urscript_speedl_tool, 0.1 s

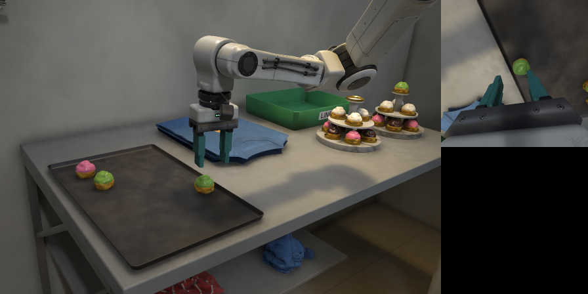R -2 332 788, 0 100 0, -89 1 -46, 51. Base. Camera 410, 2 36 93, 100 -5 0

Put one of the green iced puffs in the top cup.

speedl(in_tool([0.005, 0.036, 0.058, 0.00, 0.00, 0.00]), a=5)
rq_move(117)
set_base([0.000, 0.000, 0.00])
